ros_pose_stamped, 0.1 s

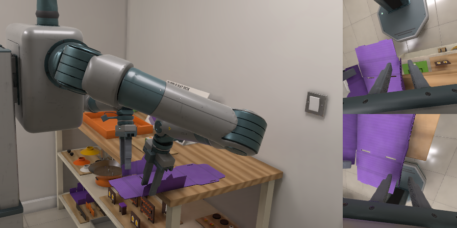R 364 -102 902, -7 29 -96, 3 -96 -29, 46. L 370 102 902, -10 -28 -96, 11 95 -29, 46. Base. Camera -224 -1116 1482, 53 81 -25, 84 -54 6
right_pose: {position: {x: 0.3638, y: -0.1021, z: 0.9017}, orientation: {x: -0.989, y: -0.021, z: 0.032, w: 0.145}}
right_gripper: {position: 0.0462}
left_pose: {position: {x: 0.3704, y: 0.1019, z: 0.9021}, orientation: {x: -0.060, y: -0.987, z: 0.144, w: 0.040}}
left_gripper: {position: 0.0462}
base: {forward: 0.0000, left: 0.0000, turn_left: 0.000}

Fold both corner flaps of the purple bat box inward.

right_pose: {position: {x: 0.3634, y: -0.1016, z: 0.9005}, orientation: {x: -0.989, y: -0.021, z: 0.031, w: 0.146}}
left_pose: {position: {x: 0.3702, y: 0.1015, z: 0.9001}, orientation: {x: -0.060, y: -0.987, z: 0.144, w: 0.039}}
base: {forward: 0.0000, left: -0.0001, turn_left: 0.000}
